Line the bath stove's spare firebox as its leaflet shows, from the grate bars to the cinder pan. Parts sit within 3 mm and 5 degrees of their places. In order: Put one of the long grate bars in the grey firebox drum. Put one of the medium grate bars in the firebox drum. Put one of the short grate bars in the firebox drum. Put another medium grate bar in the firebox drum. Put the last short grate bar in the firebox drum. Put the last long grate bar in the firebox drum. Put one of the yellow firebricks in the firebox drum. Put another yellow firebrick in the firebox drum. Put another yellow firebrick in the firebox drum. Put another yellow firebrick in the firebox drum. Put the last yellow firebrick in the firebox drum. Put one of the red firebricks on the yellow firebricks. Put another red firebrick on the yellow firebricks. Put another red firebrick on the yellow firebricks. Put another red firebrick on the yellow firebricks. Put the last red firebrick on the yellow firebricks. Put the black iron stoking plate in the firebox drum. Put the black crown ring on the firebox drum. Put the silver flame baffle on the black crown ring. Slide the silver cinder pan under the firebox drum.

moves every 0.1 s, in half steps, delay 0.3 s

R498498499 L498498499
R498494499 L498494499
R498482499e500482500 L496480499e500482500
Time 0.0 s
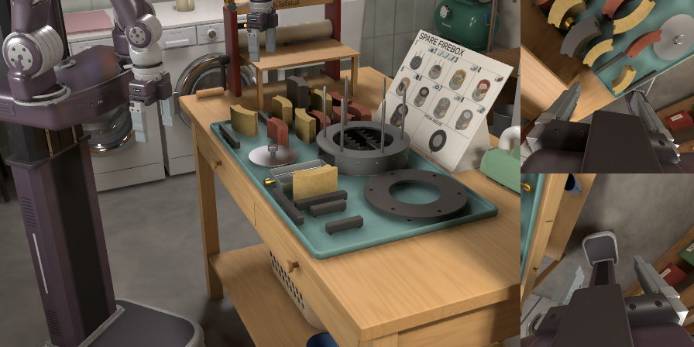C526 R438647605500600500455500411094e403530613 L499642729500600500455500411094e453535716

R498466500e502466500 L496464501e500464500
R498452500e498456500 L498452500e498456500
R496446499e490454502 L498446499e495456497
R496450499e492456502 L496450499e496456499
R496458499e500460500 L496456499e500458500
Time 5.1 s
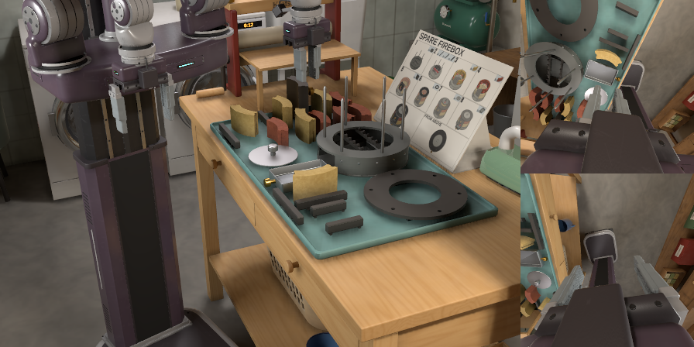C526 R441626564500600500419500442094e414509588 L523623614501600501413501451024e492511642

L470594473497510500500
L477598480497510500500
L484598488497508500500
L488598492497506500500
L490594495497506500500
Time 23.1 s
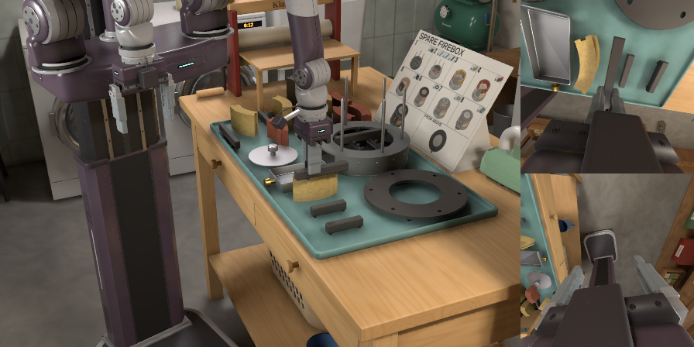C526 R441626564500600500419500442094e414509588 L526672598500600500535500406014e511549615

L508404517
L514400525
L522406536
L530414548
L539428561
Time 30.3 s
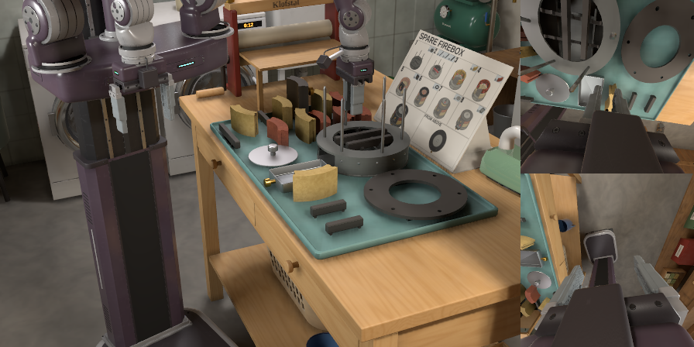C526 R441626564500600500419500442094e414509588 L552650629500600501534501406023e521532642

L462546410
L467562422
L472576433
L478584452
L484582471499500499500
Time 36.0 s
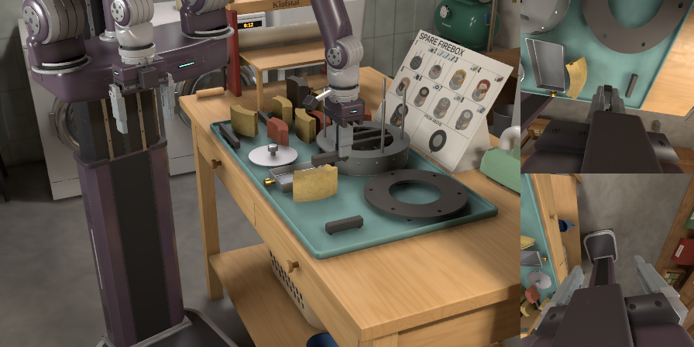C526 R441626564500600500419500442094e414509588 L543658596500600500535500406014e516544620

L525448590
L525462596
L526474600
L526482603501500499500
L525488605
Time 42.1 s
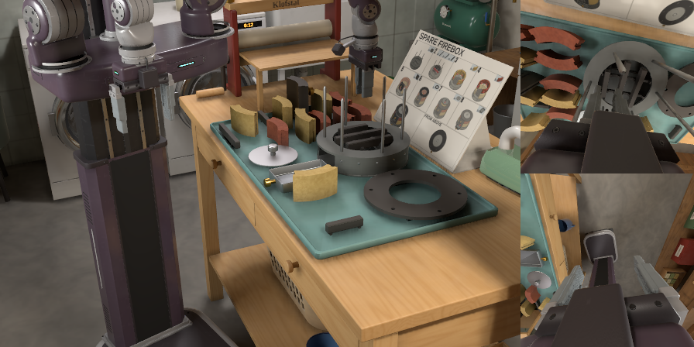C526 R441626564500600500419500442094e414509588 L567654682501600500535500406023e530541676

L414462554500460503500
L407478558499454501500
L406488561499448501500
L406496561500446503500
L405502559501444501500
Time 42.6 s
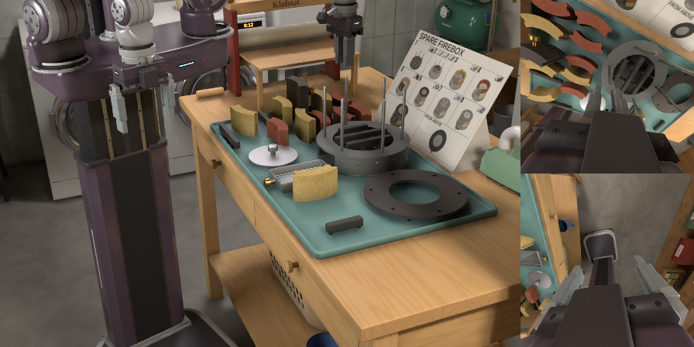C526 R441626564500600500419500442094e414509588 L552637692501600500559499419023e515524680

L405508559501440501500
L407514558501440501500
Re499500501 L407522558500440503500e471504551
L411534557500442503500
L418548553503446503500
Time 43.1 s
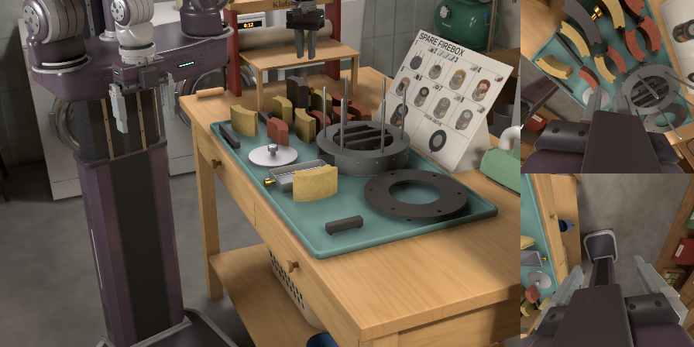C526 R441626564500600500419500442094e414509588 L528638709502600499592498460023e502519690

L427566545503448503500
L439578537501452501500
L453590526501458501500
L468598518503466500500e511588568
Re500498500 L483600508503478500500e521590565
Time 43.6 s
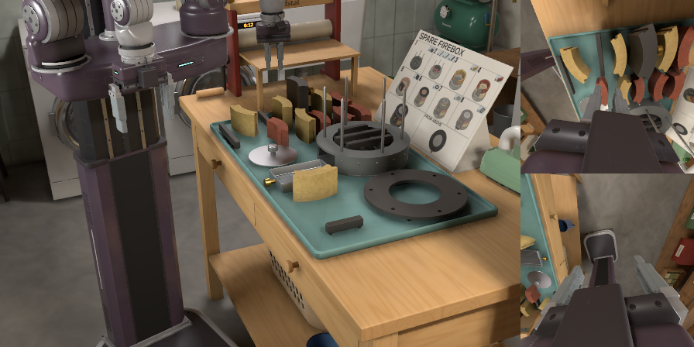C526 R441626565500600500419500442094e414509588 L506651723501600499599500510023e495526706

L493592501501490499500
L497568497501496499500
L500540497
L497516497
L497504497
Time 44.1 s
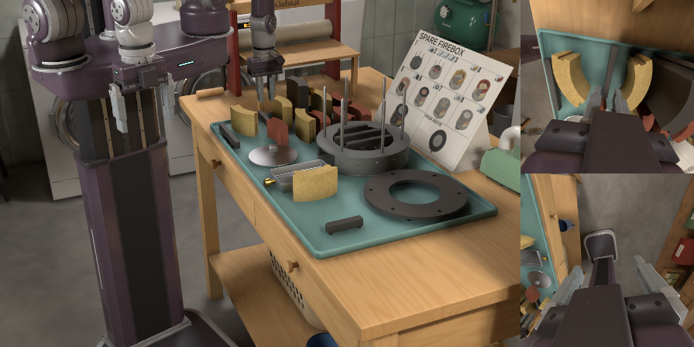C526 R441626565500600500419500442094e414509588 L501677727500600499595500532023e498549723

hold
hold
hold
hold
L500498497
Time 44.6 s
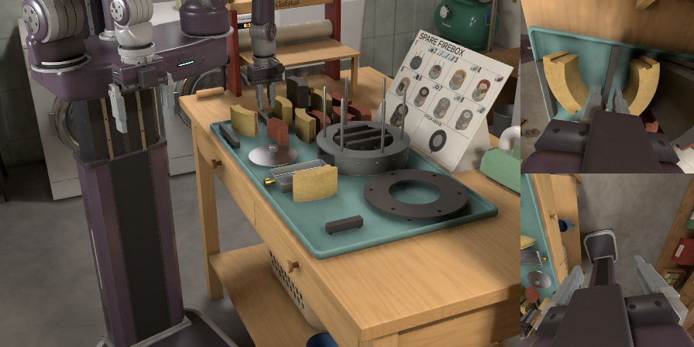C526 R441626565500600500419500442094e414509588 L501681727500600500595500532023e499554725

hold
hold
L499500499
hold
hold
hold
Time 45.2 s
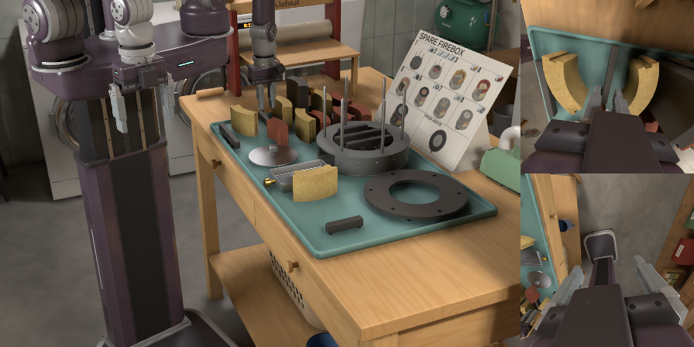C526 R441626565500600500419500442094e414509588 L501681726500600500595500532023e499554725

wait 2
L498508504
L497520508
L495530510500498500500
L497536508
L498532504
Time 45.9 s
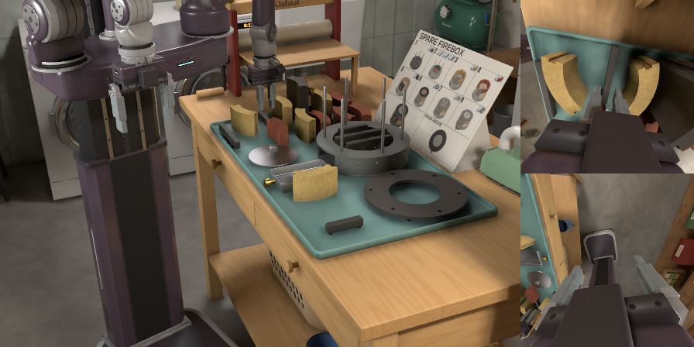C526 R441626565500600500419500442094e414509588 L501682727500600500595500532023e499555725

L497522500
L497510497
L499502499
hold
hold
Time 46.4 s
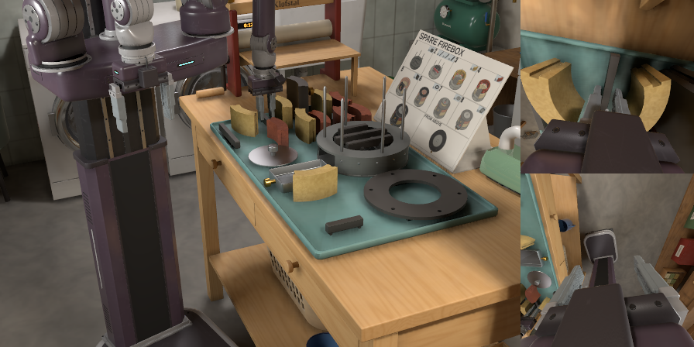C526 R441625565500600500419500442094e414509588 L500690729500600500594500533023e499564728

L499498499500500500476
hold
hold
hold
hold
hold
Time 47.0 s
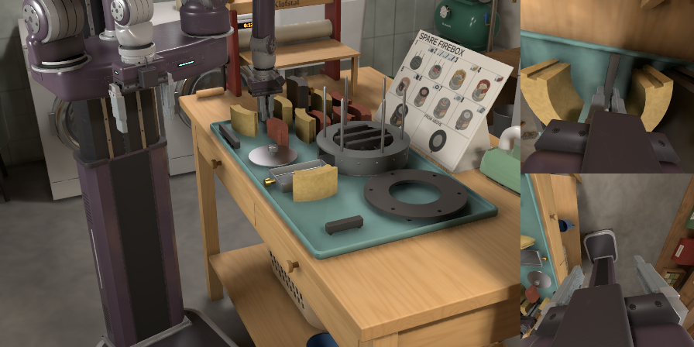C526 R441626565500600500419500442094e414509588 L500691729500600500594500533014e499564728

L499488499
L499476499
L500456500
L500436500
L500430497500506500500
L500434497500512500500
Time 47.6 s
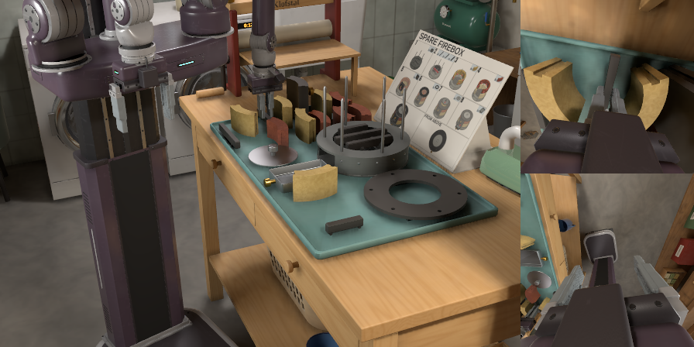C526 R441626565500600500419500442094e414509588 L500687729500600500594500533014e499562727

L500450497500510500500
L500470497500506500500
L501486499
hold
L499496499
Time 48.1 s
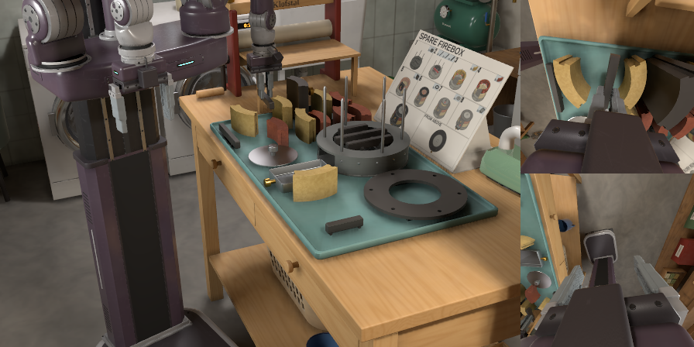C526 R441626565500600500419500442094e414509588 L501672728500600500596500527014e497546723

hold
hold
hold
Re499500501 L499482499500504500500e503486503
L500464497500508500500
L503440494500514500500
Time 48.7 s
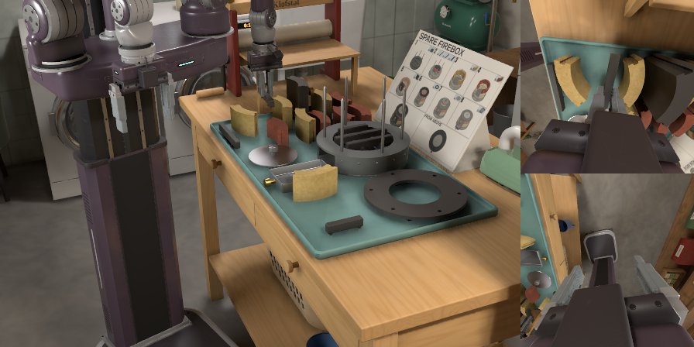C526 R441626565500600500419500442094e414509588 L501671729500600500597500526014e497545722

L509418489500522500500
L519406480500530500500
L533402470500538500500
L544412460499544501500
L556424449499548501500
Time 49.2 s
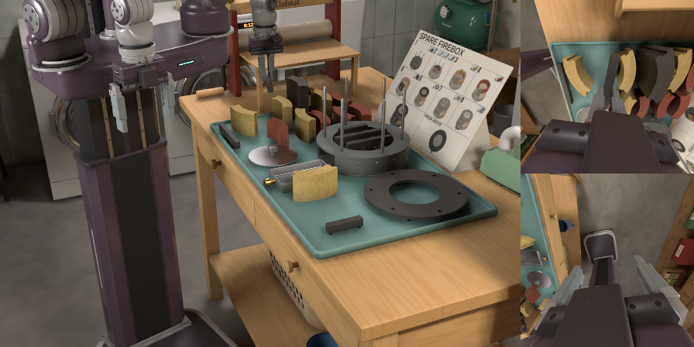C526 R441626565500600499419500442094e414509588 L503656727500600501599500512014e496533717

L568440441499550499500
L573456434499552499500
L577470430497554500500
L580482427497554500500
L582490426499554499500
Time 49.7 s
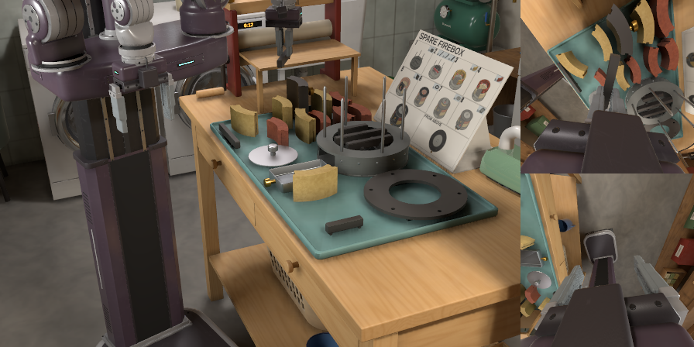C526 R441626565500600499419500442094e414509588 L517636714500600501595501469014e497516697

L582496426499552499500
L582502426499550499500
L580504427497548497500
L579510426497544497500
L576518429499540499500
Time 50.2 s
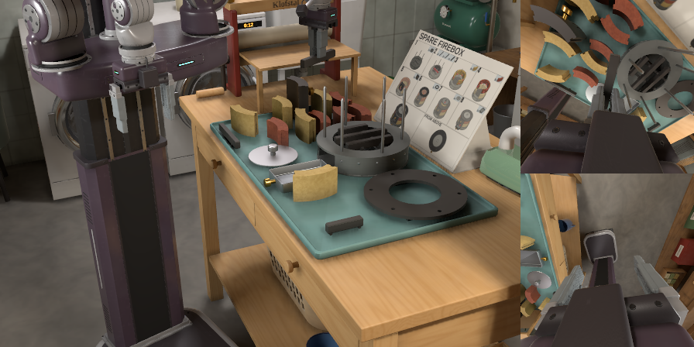C526 R441626564500600499419500442094e414509588 L539633694499600501569502427014e507515683

L565538438499532499500
L553560452499524499500
L530584473499514499500
L508598490
L496598498
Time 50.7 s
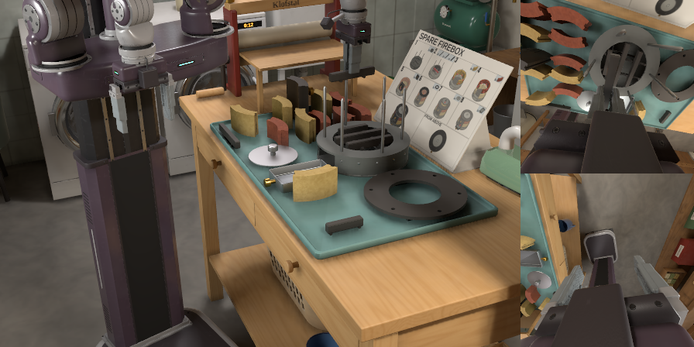C526 R441626564500600500419500442094e414509588 L560641676499600500538501408014e521524673

L496588498
L496564498
L496538498
L494516500
hold
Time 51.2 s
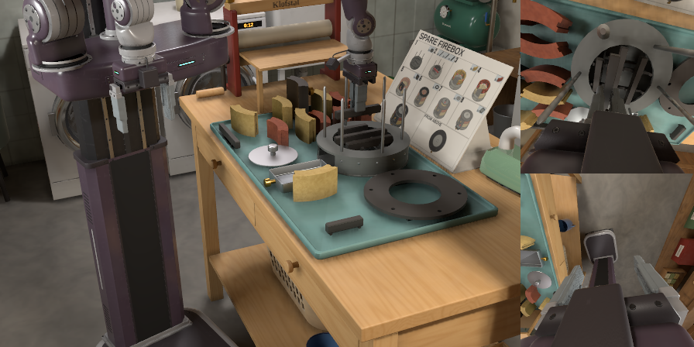C526 R441626564500600500419500442094e414509588 L562666674499600500535500406014e534544672

hold
hold
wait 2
L497496503
hold
hold
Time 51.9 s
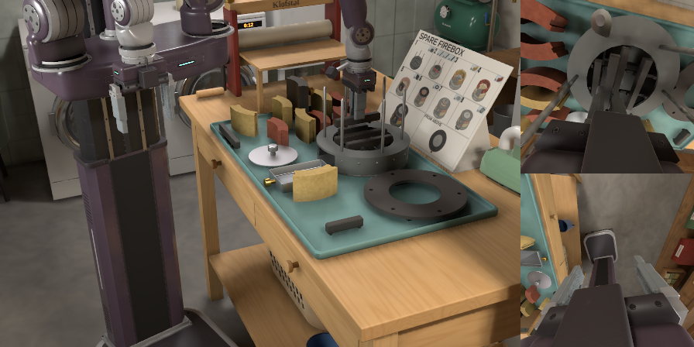C526 R441626564500600500419500442094e414509588 L562670674500600500535500406014e536548672

hold
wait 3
L497506500
L499518501500502497500
L499524501
L499526501
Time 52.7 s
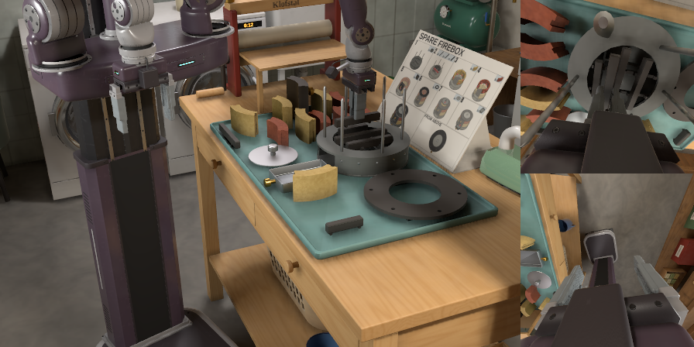C526 R441626564500600500419500442094e414509588 L562670674500600500535500406014e536548672

L496524501
L496518501
L497508500
hold
hold
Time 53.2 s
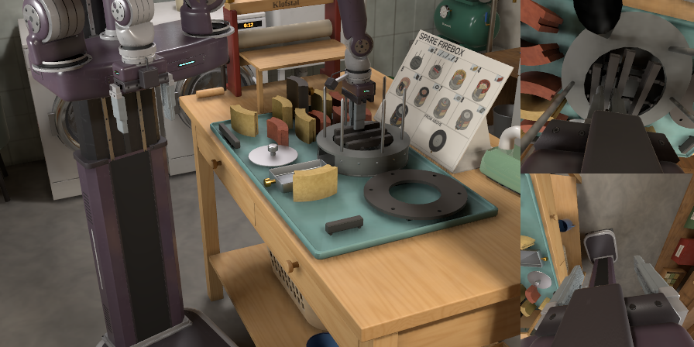C526 R442626564500600500419500442094e414509588 L562678674500600500534500406014e538555672

L497496500500500500514
L497498500500500500509
hold
hold
hold
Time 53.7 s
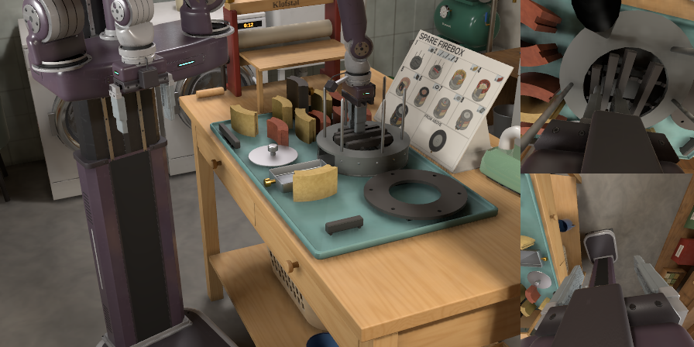C526 R441626564500600500419500442094e414509588 L562679674501600500534500406027e539556672

hold
L499484501
L497466500
L496438493
L495416483
L492410461
L489418440
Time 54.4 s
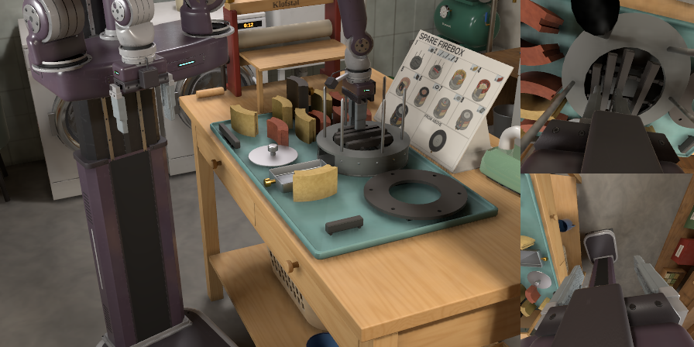C526 R441626564500600500419500442094e414509588 L562676674501600500534500406023e538553672

L486434419
L483450404
L482466397
L483480394
L481488393
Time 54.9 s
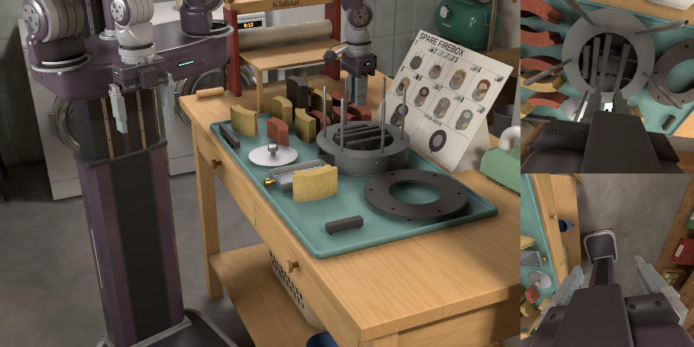C526 R441626564500600500419500442094e414509588 L560655661501600500534500406023e529535663

L480494391499498501500
L479500390
L480502391
L480506391
L480512391
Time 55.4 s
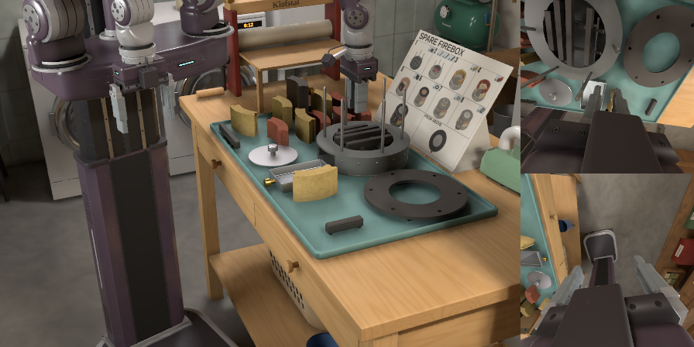C526 R441626564500600500419500442094e414509588 L556650632501600501535501406023e524532644

L481518393
L481524393
L481532396
L482542400
L483556410
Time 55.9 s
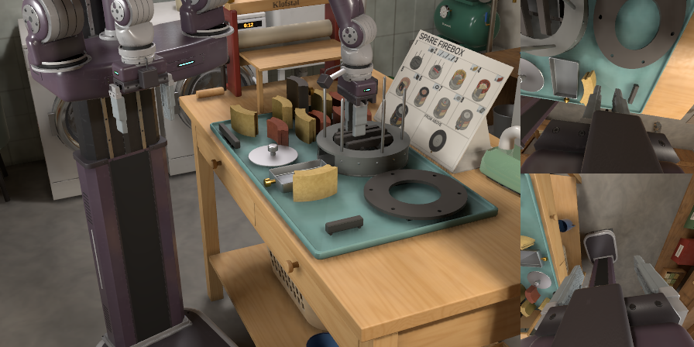C526 R441626564500600500419500442094e414509588 L551652603500600501535501406023e520538626

L484570420
L487578441
L490582463
L494564481
L496540493
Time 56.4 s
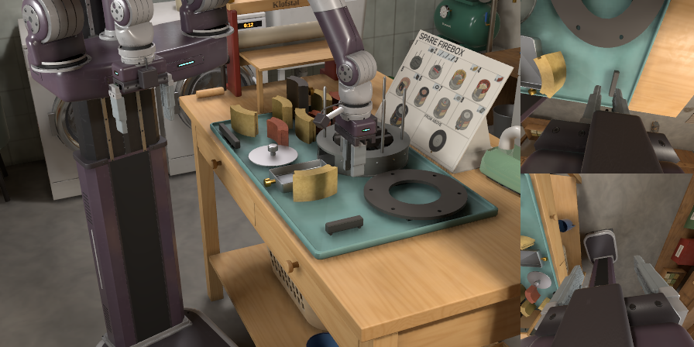C526 R441626564500600500419500442094e414509588 L547666577500600501535501406023e517556610

L499518499
hold
L499500501
hold
hold
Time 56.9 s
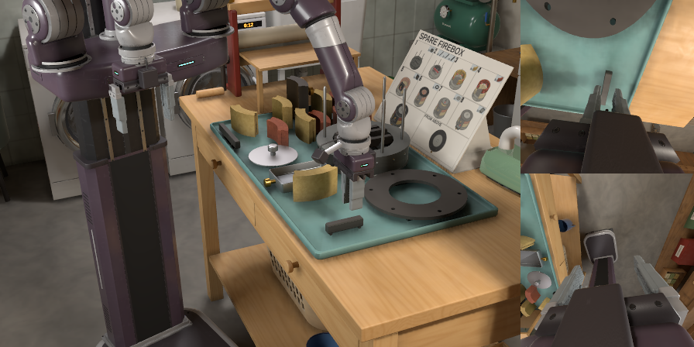C526 R441626564500600500419500442094e414509588 L546681572500600501535501406023e517570606

hold
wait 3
L504506504
L511518509
L514530509
L511536506
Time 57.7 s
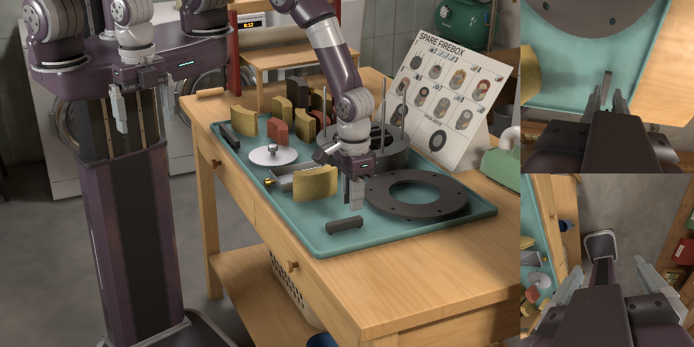C526 R441626564500600500419500442094e414509588 L546681572500600500535500406023e517570606

L504532504
L500522503
L499510501
hold
hold
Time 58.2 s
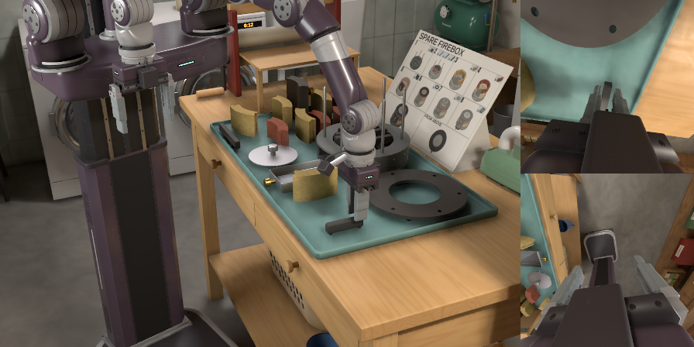C526 R441626564500600500419500442094e414509588 L549689573500600501535501406023e519579607

hold
hold
L499498501500500500476
hold
hold
hold
